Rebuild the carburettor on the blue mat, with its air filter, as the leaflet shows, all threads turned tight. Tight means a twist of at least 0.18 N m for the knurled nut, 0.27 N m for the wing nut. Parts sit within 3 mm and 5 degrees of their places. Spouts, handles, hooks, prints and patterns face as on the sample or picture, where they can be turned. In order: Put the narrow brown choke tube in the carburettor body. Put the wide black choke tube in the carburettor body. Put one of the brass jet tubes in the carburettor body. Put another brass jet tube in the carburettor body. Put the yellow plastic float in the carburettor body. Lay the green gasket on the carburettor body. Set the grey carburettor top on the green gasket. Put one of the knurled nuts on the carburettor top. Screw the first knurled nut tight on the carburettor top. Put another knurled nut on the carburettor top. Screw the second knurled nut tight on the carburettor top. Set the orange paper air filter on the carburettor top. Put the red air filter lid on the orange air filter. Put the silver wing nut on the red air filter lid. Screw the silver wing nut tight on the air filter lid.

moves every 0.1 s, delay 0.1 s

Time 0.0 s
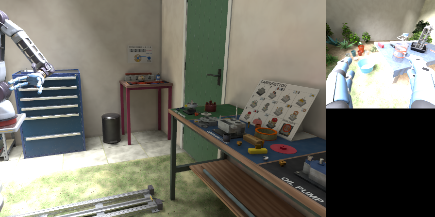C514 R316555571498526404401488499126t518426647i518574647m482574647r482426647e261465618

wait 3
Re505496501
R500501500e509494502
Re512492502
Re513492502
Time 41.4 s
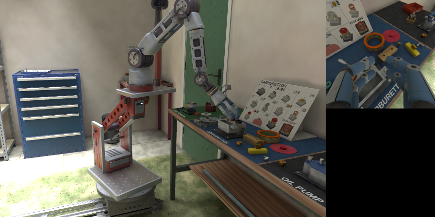C514 R598587553567569474465499406025t518480647i518520647m482521646r482480646e531455589

R536508458500506499500
R535510459499506500500
R534513458499506500500
R531515458499506499500
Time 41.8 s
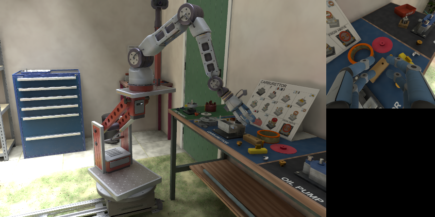C514 R613591536565569468457498410025t518480647i518520647m482521646r482480646e537465584

R527517460500505499500
R520515469500504499500
R513512479
R506506490499501500500
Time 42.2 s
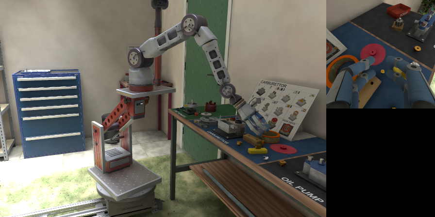C514 R622597522564568464452499412025t518480647i518520647m482521646r482480646e540477579

hold
hold
hold
R501508500
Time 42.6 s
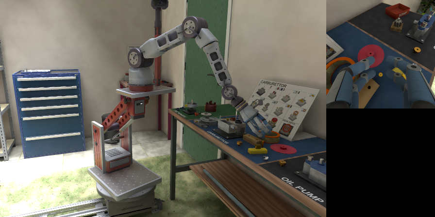C514 R622597521564568464452498412025t518480647i518520647m482521646r482480646e541478579

R501516500
R500520500
R500515500
R500510500
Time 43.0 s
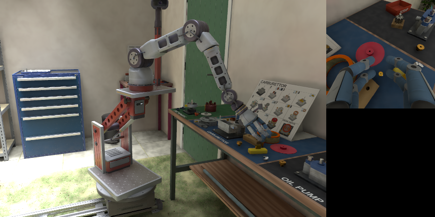C514 R623604521564568464452498412025t518480647i518520647m482521646r482480646e542483578

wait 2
Rt500502500i500498500m500499500r500501500
Rt500505500i500495500m500495500r500505500
Rm500492500r500508500
Rt500505500i500495500m500495500r500504500
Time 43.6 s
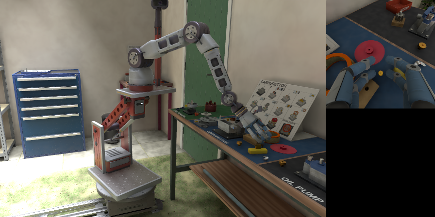C514 R623605521564568464452498412018t518483647i518517647m482518646r482482646e542484577

Rt500505500i500495500m500495500r500505500
Rt500505500i500495500m500496500r500504500
Rt500503499i500495498m500494498r500506498
Rt500505497i500492496m500490496r500510496
